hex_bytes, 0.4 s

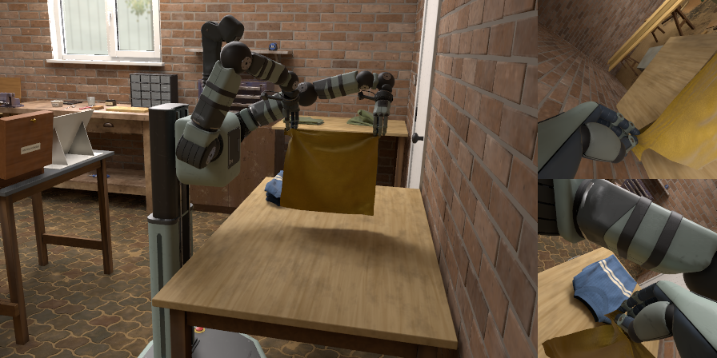R 78 286 1778, 0 100 -1, 22 1 98, 0, tips 15 40 101, 18 49 105, 3 44 104, -11 42 102. L 387 283 1706, -1 100 -5, 23 5 97, 0, tips 12 -41 101, 19 -48 106, 3 -45 105, -10 -40 102. Base. Camera 1438, 1 26 97, 100 -2 0

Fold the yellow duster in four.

800800800800800800FFF800800800800800800800800800800800800800800800800800800FE1800800800800800800800800800800800800800800800
